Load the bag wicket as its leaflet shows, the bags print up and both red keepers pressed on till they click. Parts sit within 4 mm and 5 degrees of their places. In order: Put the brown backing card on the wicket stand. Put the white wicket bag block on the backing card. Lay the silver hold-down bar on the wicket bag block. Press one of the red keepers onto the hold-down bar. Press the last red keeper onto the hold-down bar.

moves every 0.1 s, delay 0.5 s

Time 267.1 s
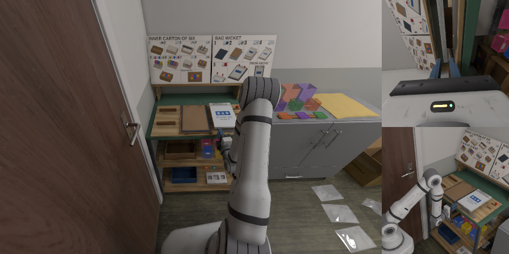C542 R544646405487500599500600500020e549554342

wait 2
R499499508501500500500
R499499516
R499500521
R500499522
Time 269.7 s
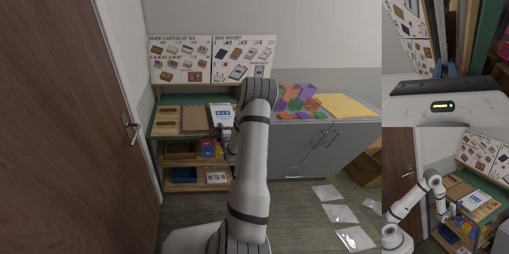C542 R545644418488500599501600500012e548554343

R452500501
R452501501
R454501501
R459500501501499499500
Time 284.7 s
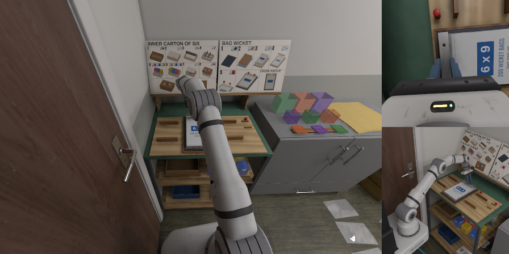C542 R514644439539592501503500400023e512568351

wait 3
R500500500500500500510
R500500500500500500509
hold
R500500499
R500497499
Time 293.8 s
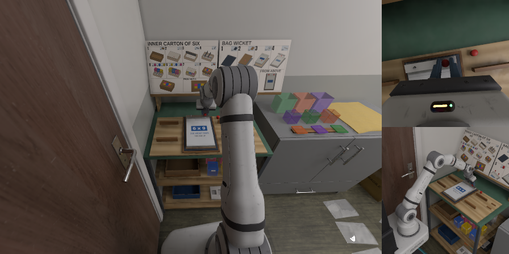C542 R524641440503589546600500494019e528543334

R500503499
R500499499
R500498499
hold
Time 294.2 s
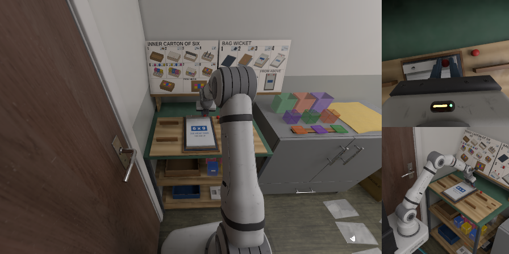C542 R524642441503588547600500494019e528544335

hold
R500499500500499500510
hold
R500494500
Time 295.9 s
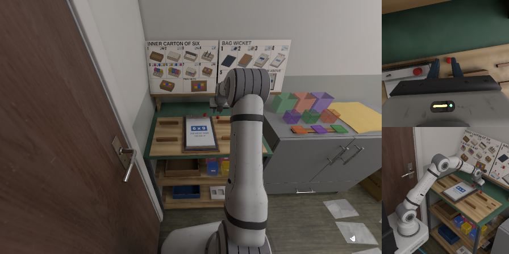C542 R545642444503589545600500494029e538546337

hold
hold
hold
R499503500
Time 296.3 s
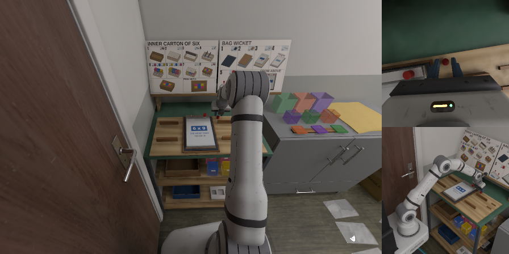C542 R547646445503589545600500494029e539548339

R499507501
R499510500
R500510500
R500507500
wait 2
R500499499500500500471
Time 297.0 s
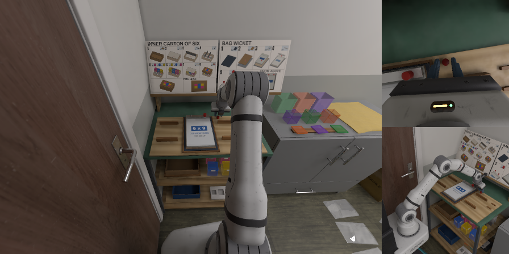C542 R547648445503589545600500494029e539549339

hold
hold
hold
hold
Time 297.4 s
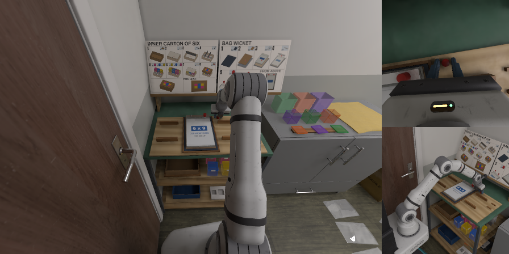C542 R547651445503589545600500494029e539550340

hold
hold
hold
R500493500
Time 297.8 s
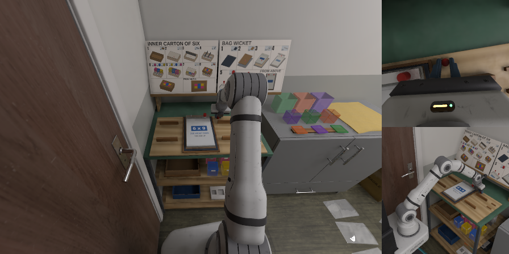C542 R547651445503589545600500494019e539550340

R500485500
R498473500
R494466500
R478471498500498500500
R461482495500497500500
R450493494500497500500
R448497494500497500500
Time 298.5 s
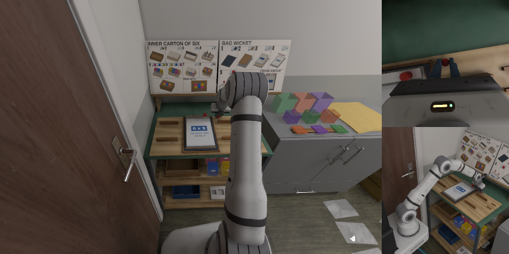C542 R547648445503589545600500494019e539549339

R448500494500497500500
R449500494
R453500494500498500500
R459501495500497501500
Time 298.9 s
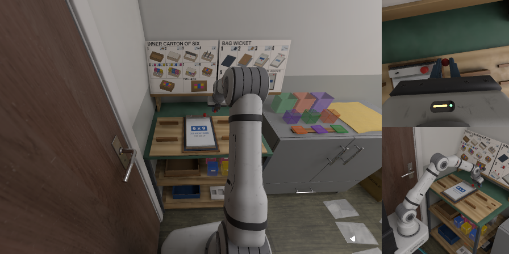C542 R538636444502589545600500497019e534544334

R471504497
R483506498500499500500
R492504499
hold
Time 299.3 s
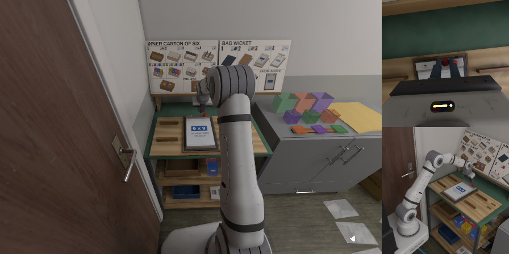C542 R515636441501589545600499500019e525543333

R500500500
hold
hold
hold
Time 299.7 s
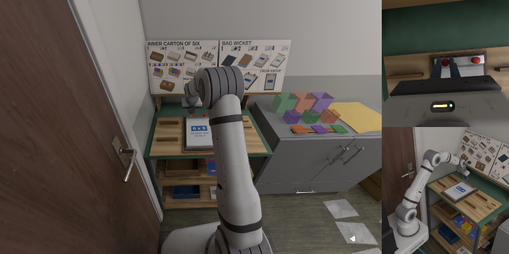C542 R502638440499589545600500503019e519544333

hold
R501503499
R501507498
R501509498
R500509499
R500508500
R500508500
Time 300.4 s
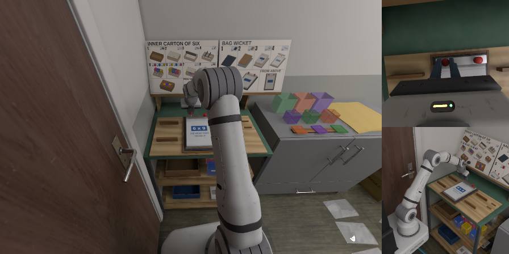C542 R501638440499589545600500503019e519544333

R500507500
R500509500
hold
hold
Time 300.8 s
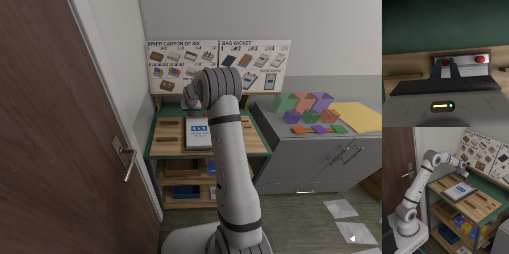C542 R502641439499589545600500503019e519545334

R500504499
R500500499
R500499499
hold
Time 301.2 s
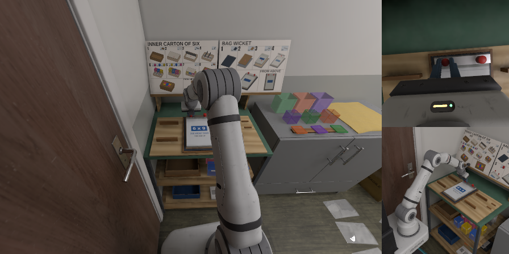C542 R502642440499589546600500503019e519545335

hold
R500497499
hold
R500496499
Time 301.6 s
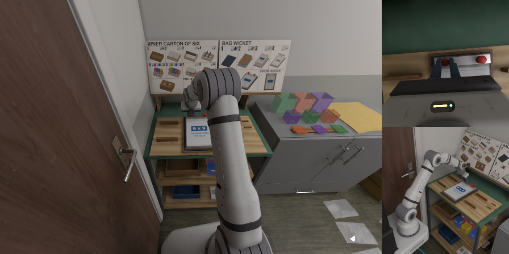C542 R502642439499589546600499503019e519545334

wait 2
R500498500500500500510
R500498500500500500509
R500491501
R500484498500500500509
R503475486
R505469473500500500518
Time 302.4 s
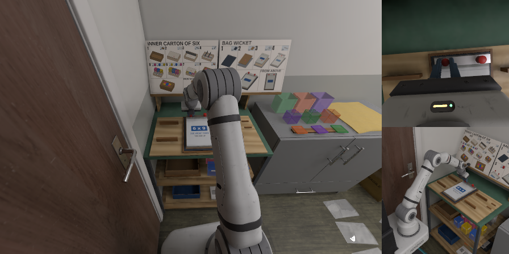C542 R502642439499589545600500503019e519545334

R507468464
R507473462500500500506
R506480469
R504487479
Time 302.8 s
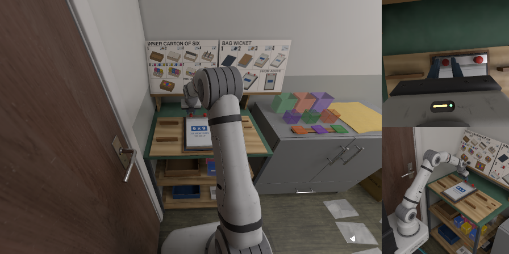C542 R502637439499589545600500503032e519544333

R501494490
hold
R500500500
hold
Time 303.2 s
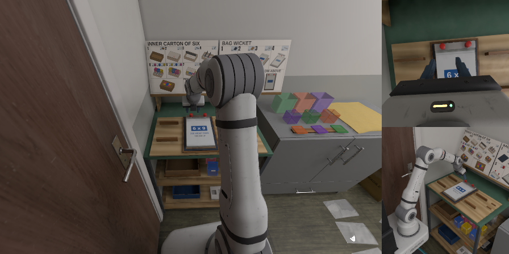C542 R505624423499589546600500503050e522531315

hold
hold
hold
hold
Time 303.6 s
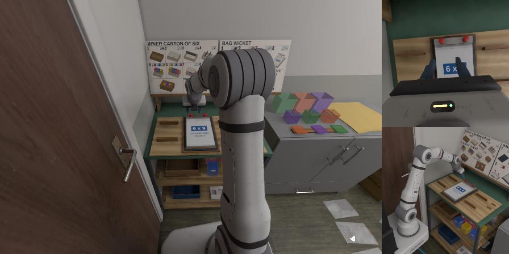C542 R505622420499589545600500503050e523529313

hold
hold
hold
hold
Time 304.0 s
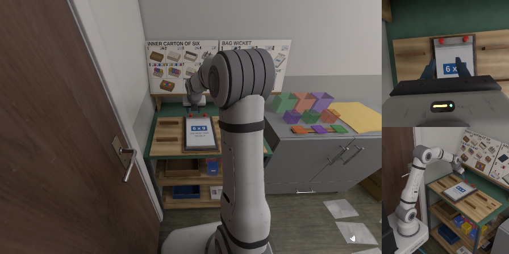C542 R505622420499589545600500503050e523529313

hold
hold
hold
hold
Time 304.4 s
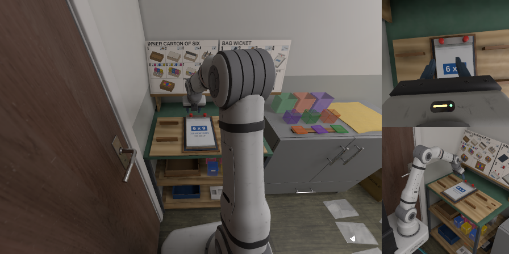C542 R505622420499589545600500503050e523529313

done
